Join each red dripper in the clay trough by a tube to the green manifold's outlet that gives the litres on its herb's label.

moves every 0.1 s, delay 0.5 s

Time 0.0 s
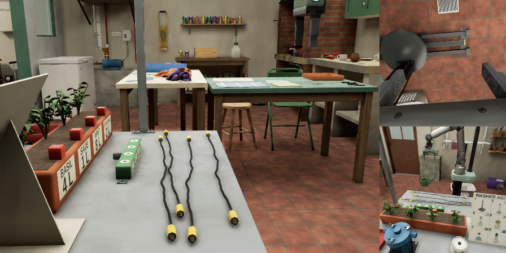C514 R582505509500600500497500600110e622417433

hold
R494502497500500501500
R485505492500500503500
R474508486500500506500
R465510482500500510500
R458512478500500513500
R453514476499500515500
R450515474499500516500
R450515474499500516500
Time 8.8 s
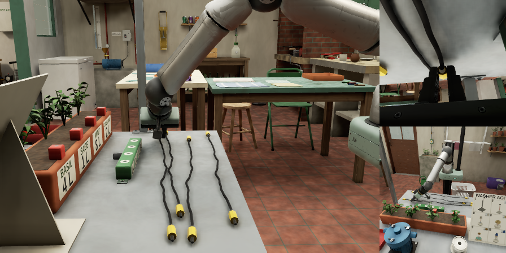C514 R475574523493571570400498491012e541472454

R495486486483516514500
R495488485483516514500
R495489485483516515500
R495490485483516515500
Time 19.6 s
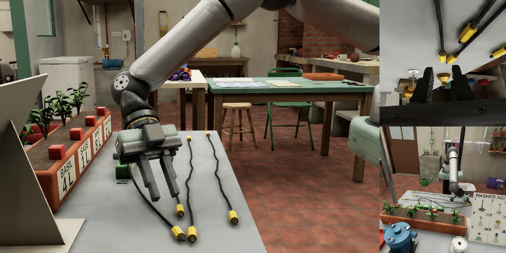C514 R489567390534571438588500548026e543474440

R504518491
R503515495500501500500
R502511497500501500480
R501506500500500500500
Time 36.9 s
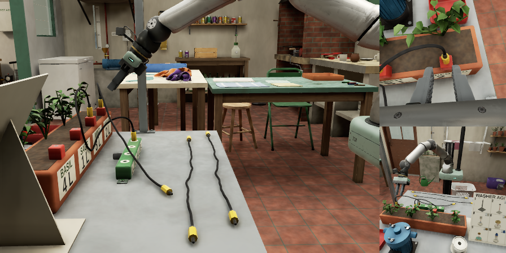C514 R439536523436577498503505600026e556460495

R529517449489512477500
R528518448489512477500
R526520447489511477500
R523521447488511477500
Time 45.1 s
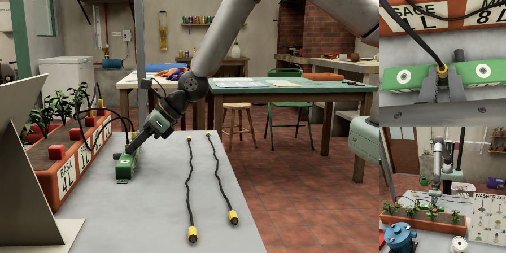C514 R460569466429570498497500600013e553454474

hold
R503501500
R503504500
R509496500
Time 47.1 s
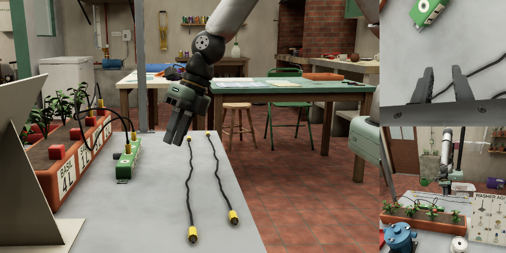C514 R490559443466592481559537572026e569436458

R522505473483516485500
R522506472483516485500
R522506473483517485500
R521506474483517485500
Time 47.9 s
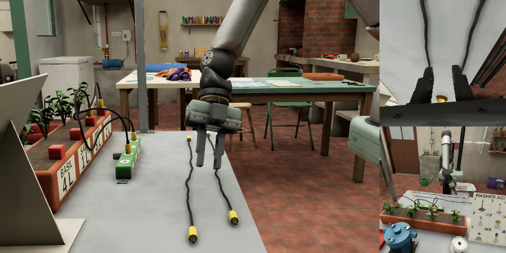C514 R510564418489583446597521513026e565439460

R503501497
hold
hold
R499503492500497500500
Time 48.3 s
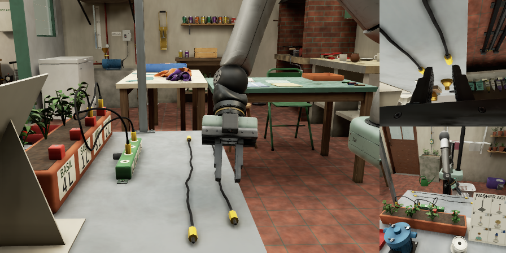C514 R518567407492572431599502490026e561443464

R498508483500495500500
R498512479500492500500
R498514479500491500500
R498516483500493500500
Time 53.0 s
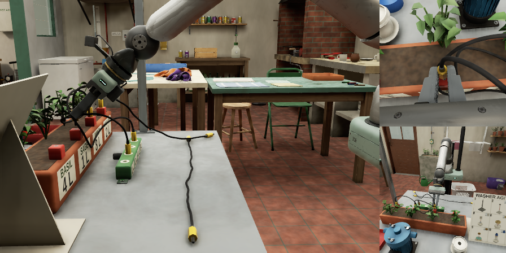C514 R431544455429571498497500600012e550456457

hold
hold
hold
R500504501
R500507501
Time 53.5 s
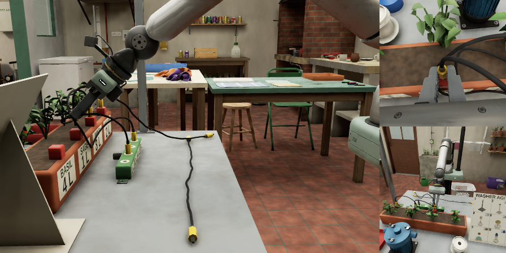C514 R431544455429571498497500600012e550456457

R500508501
R500507500
R501508500
R501513500500500498500
R502519500500500497500
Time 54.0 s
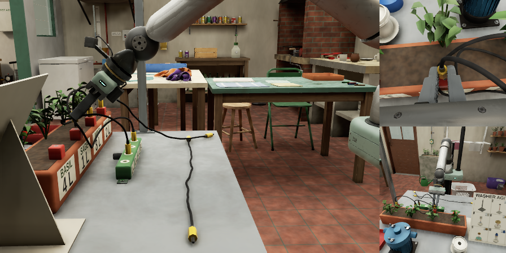C514 R431545455429571498497500600012e550457457

R502524500500500496500
R503529500500500495500
R504531500500500494500
R504531500500500493500
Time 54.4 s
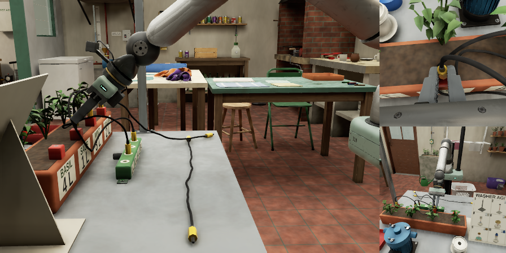C514 R431547455429570498497500600012e549458457

hold
R503523500500500494500
R502514500500500495500
R501506500500500496500
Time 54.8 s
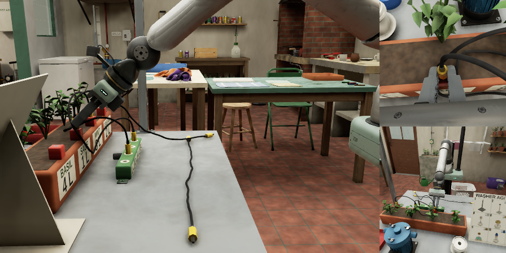C514 R431549455428569498497500600012e548459458

R500500500500500498500
R500498500
hold
hold
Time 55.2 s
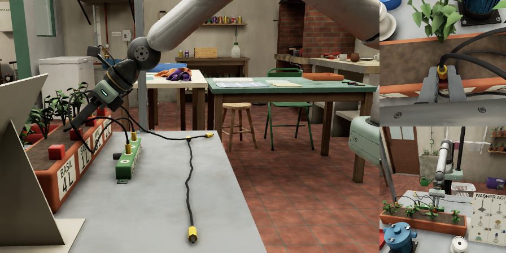C514 R431549455428569498497500600013e548459458

R500499500500500500513
R500500500
hold
R501501500
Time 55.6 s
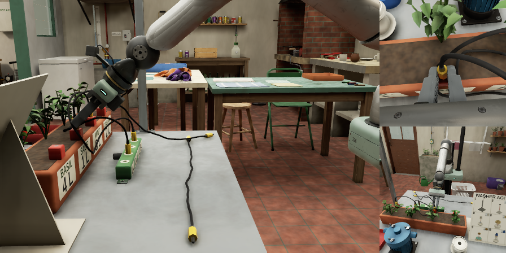C514 R431549455429570498497500600013e549459458

R507493500
R513484501501500499500
R520475502502498495500
R525472504504496490500
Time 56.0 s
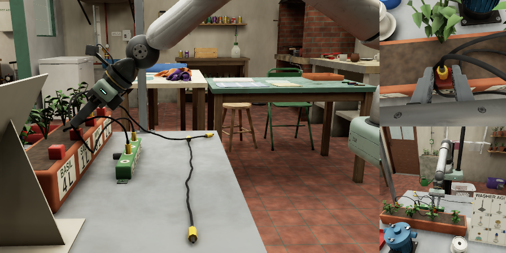C514 R431549455429570498497500600026e549459458

R528477511506495487500
R528486517506494486500
R529498526507493484500
R532507533508493482500
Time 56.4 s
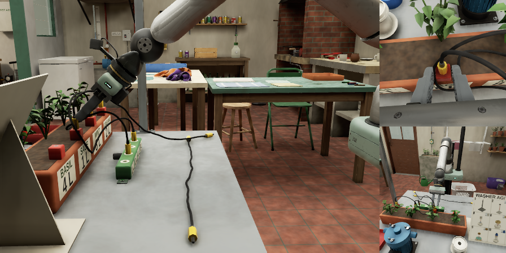C514 R435544455430572498497499600026e551455457

R535514538509492479500
R538517544511490476500
R539518547511490475500
R540520546511490474500
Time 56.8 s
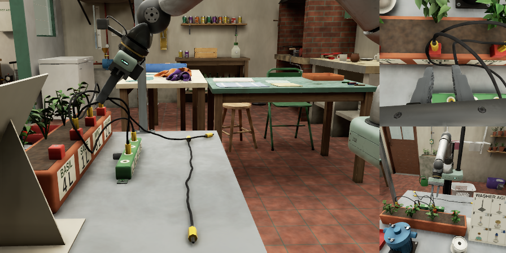C514 R447535461445584500488492599026e559445460

R539521546512490474500
R539522547512490475500
R539522547512490475500
R537522546512490475500
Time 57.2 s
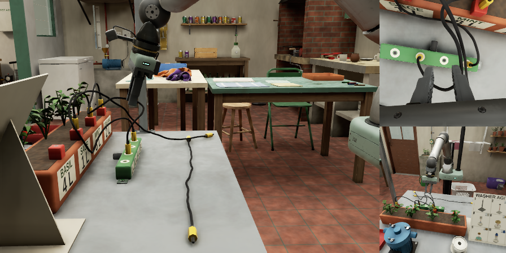C514 R463541479475596508470484594026e560445465

R536524543511490475500
R535524541511490476500
R531522537510491479500
R525519530508493482500
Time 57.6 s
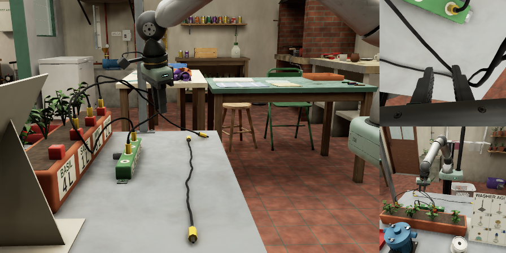C514 R481550499510597523450485585026e554452469

R520514524506495487500
R515511518504497493500
R509506509
hold
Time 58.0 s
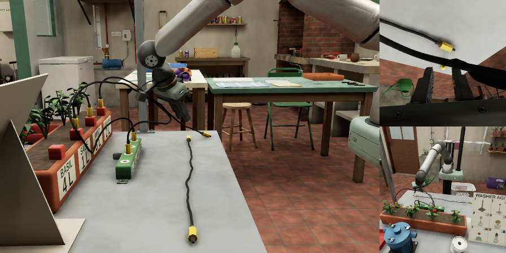C514 R497561518539582542433494574026e547462471

R500500500500500500500
hold
hold
R504502502497503504500
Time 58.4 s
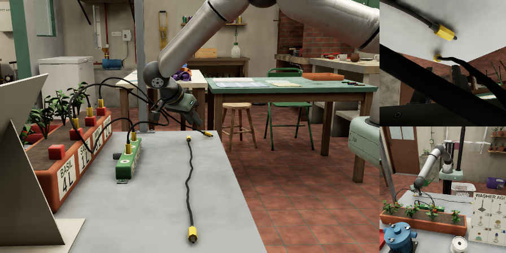C514 R505567528549571551428500569026e543470472

R509504505493506508500
R511505507491508511500
R509506506490509512500
R508507505490509512500
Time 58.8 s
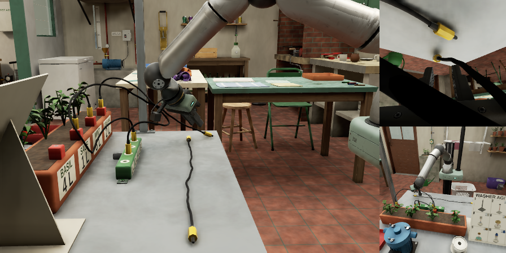C514 R505567528549571551428500569026e543470472

R508508505490509512500
R507510504491507510500
R507513504494505507500
R505514503497503504500
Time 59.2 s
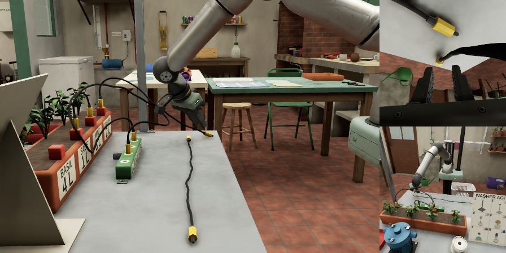C514 R509569530543581539435498576026e547465478

R503512502
R502507501
hold
hold
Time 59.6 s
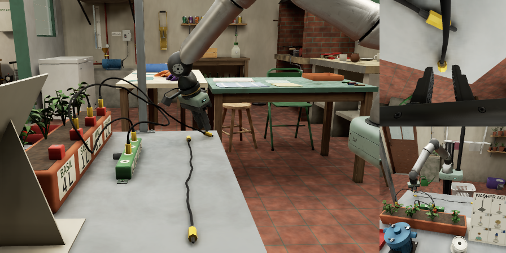C514 R512573533533592522444500583026e553460487

R500500500500500500474
hold
hold
hold
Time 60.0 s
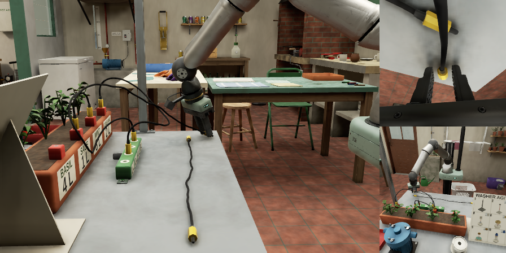C514 R513577533531593520446500584026e553461490

hold
hold
R499490497
R497479494499501501500
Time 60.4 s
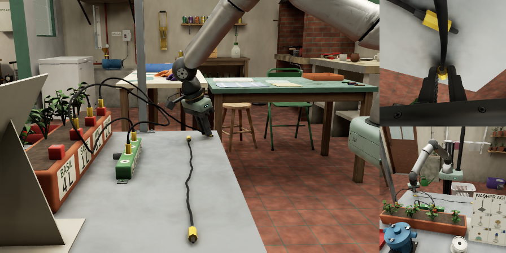C514 R513577533531593520446500584013e553461490

R494472488498502504500
R491471481497503508500
R488474471497505511500
R485480463496506512500
R482484455495506514500
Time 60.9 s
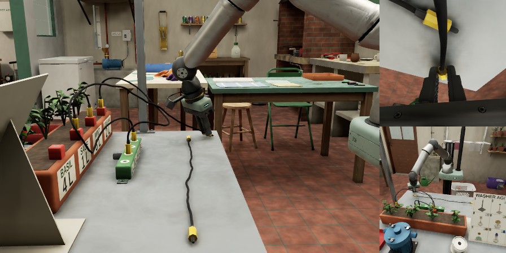C514 R513575533531593520446500584012e554460489

R480484449495507516500
R480485446495507517500
R480486445494507518500
R480488444494508518500
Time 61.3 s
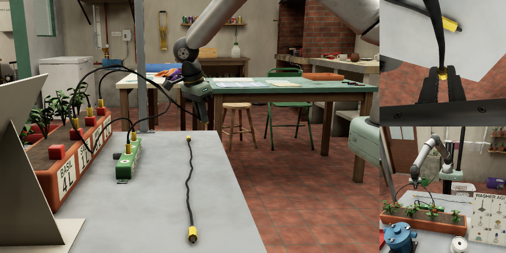C514 R509563524521597516451497587012e561449486

R480490445494508517500
R479493444494507517500
R480495445494507517500
R478497446495507517500
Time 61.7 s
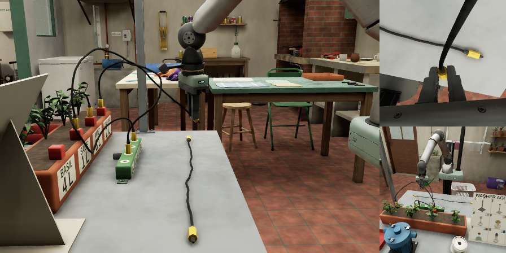C514 R501556503499600508461492592012e568440478

R476500450495507517500
R472503460495506515500
R469504471496505514500
R465506483496505513500
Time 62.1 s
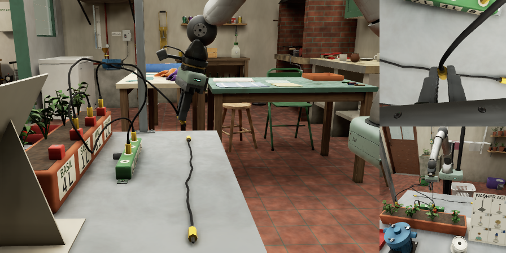C514 R492552478473596501474492596012e574434470

R465508491496505512500
R467513497497505511500
R472518498498504509500
R479518499498502505500
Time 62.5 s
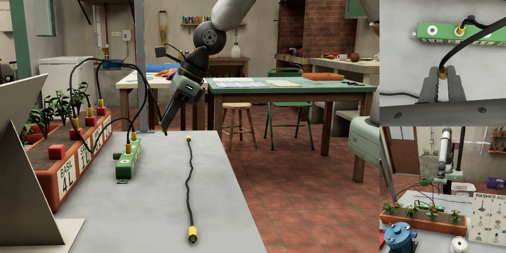C514 R481552456450587498486495599012e572434459

R487514500
R494507500500500501500
hold
hold
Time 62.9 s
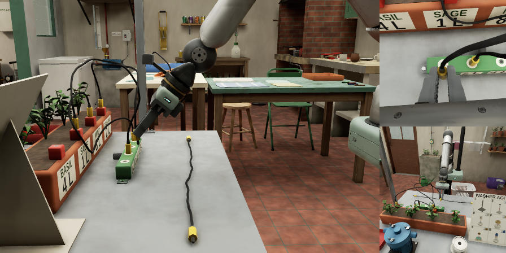C514 R466555451435576498495498600012e563442456

hold
hold
R500504500
R501507500
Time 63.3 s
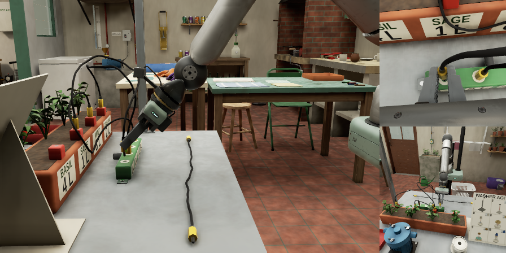C514 R459562451431572498497500600012e556448456

R501507500
R500506501
R500506501
R500506500
R501508500
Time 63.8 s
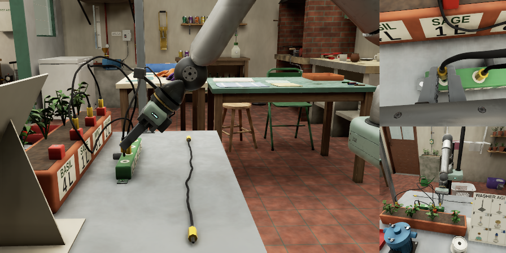C514 R459562451431572498497500600012e556449456

R501512500500500499500
R502517500500500497500
R503521500500500496500
R503524500500500495500
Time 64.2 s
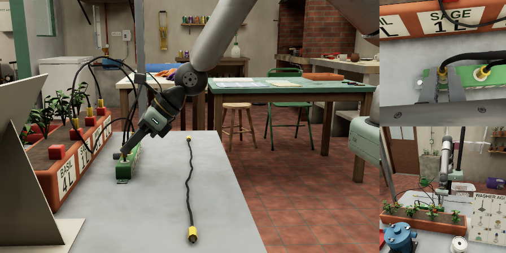C514 R459565451431572498497500600012e555451456

R504525500
R504526500500500494500
hold
R503517500500500495500
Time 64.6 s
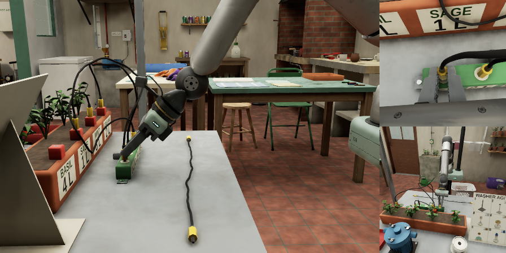C514 R460567451430572498497500600012e553452456

R502510500500500496500
R501503500500500497500
R500498500500500498500
R500497500500500499500
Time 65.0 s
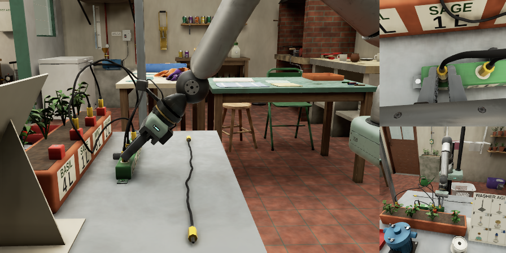C514 R460568451430571498497500600013e552453456

hold
hold
R500498500500500500513
hold
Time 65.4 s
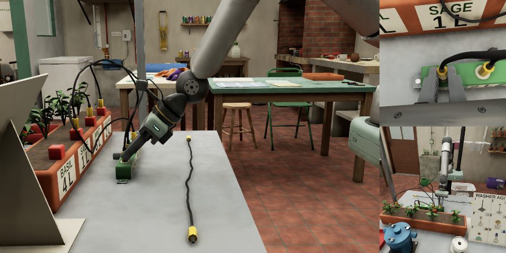C514 R460568451430572498497500600013e553453456

R501500500
R502501500
R507495500
R514486501501499499500
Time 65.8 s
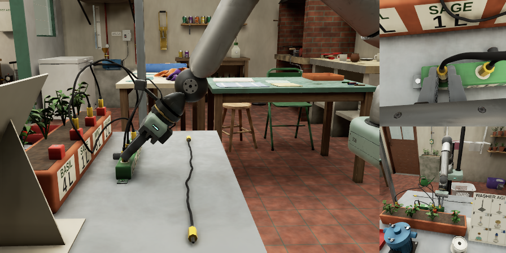C514 R460568451431572498497500600014e553453456

R522480504505495495500
R526478509509491490500
R525483516513488486500
R523490524515485483500
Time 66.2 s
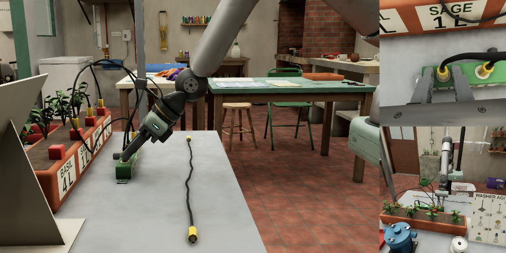C514 R460568451431572498497500600026e553452456

R519497529516484482500
R516503534516484482500
R514506534516484482500
R514506535516485483500e492507498
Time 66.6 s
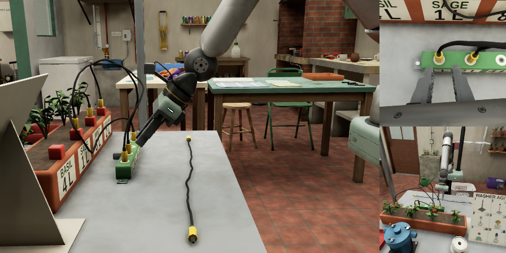C514 R470559454439579499487491599026e561443456

R514506534517484483500
R513506533517484482500
R513506534517485482500
R513506533516485483500
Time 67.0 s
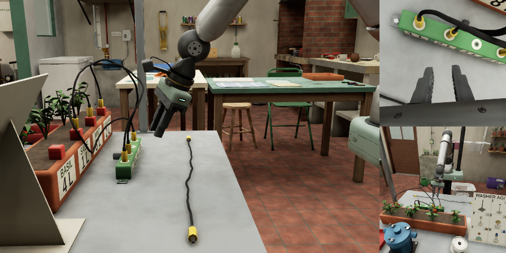C514 R478558467461592508459475588026e565440458

R512505532516484483500
R512506533516484482500
R512506533517484482500
R512506532517484483500
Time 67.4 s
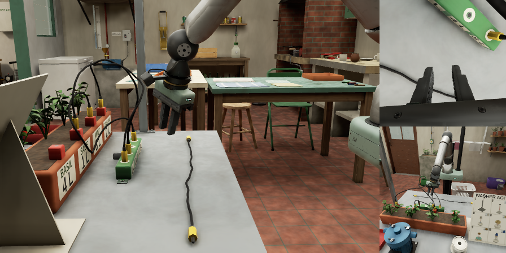C514 R484561483483595525432470567026e561443457

R512506531516484483500
R512506531516485484500
R511505528512489488500
R509504521508493492500
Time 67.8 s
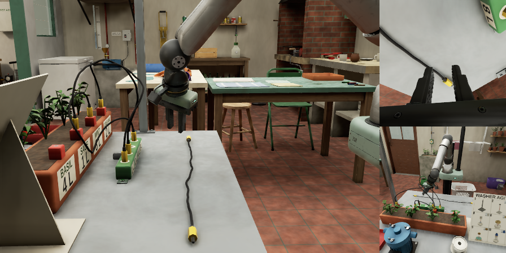C514 R490563497500589546411479541026e556449456

R505503513
R501502503501499499500
hold
hold
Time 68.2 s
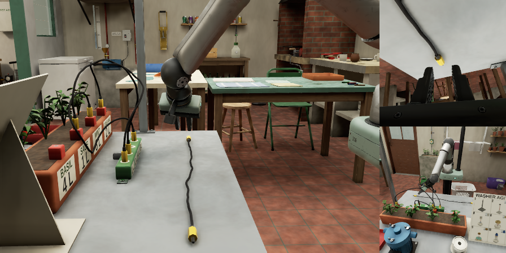C514 R495566511507575566401496515026e551456452

R502507508500497500500
R504514516500494500500
R503520517500493500500
R502522513500494500500
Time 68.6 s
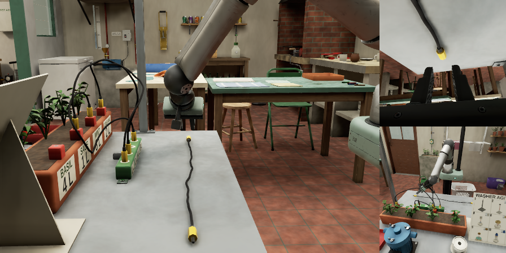C514 R497567516508571570401500511026e549458451

R501519508500496501500
R500513504
R500507501
hold
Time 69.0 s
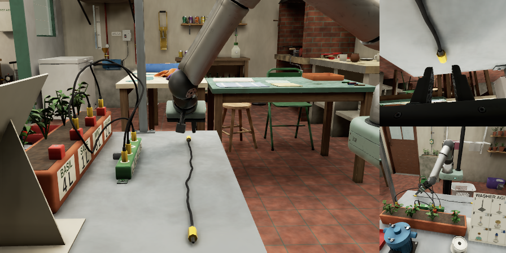C514 R498571520504571571400500505026e548460452

R500502501500500500474
hold
hold
hold
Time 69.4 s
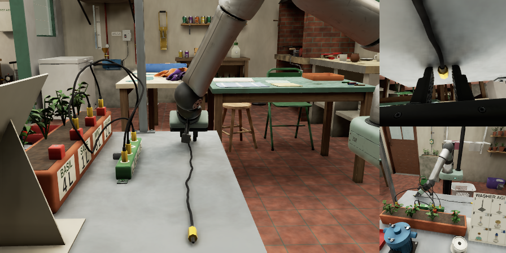C514 R498578523500571571400500500026e545465451

hold
hold
R498492498499500500500
R495482495498501501500
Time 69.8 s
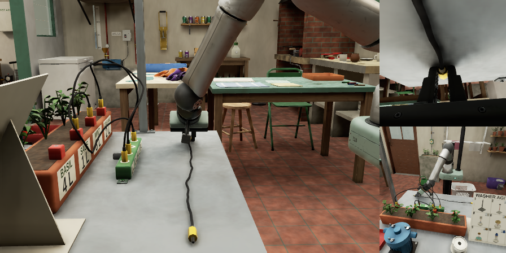C514 R498578523500570571400500500014e545465451

R492474491494507506500
R489472487488512511500
R486474484485514514500
R484478482484515516500
R482484480484516516500
R482486479483515515500
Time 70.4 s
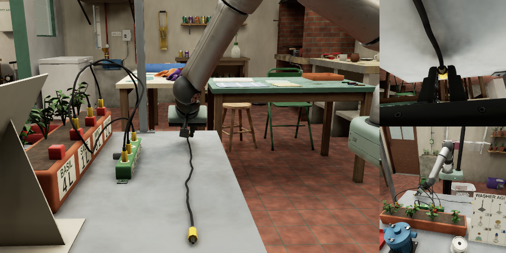C514 R497573522500572569400498502014e547462452

R482488479483515515500
R482489479484516516500
R482491478484516516500
R483492479484515516500
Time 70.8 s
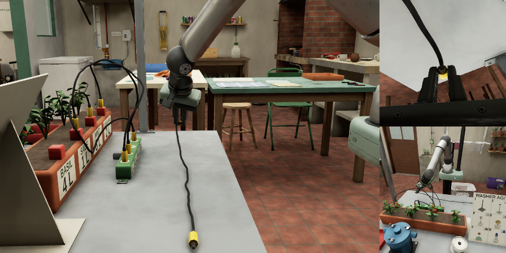C514 R491562514496585552406479527014e554451461

R484493480483515516500
R484494480483515515500
R484496480484515515500
R485498479484515516500
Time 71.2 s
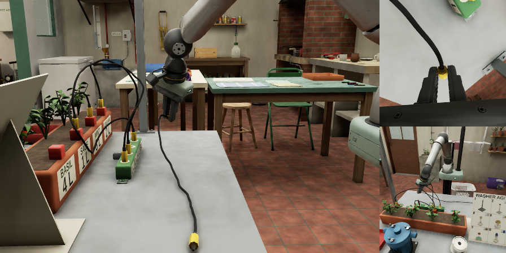C514 R482557505484594532422468555014e559446467

R485498480484516516500
R485499480484516515500
R485502480484515516500
R485504482484515516500
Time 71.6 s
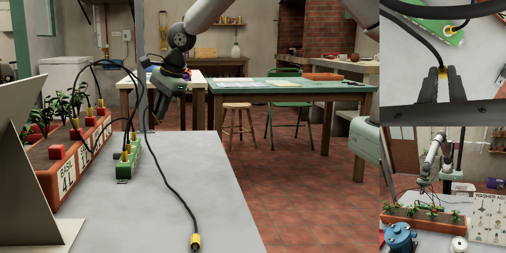C514 R475554496467593514446469578014e563443472

R484510486485514515500
R484515490486512513500
R486516495491508508500
R489513498497503503500
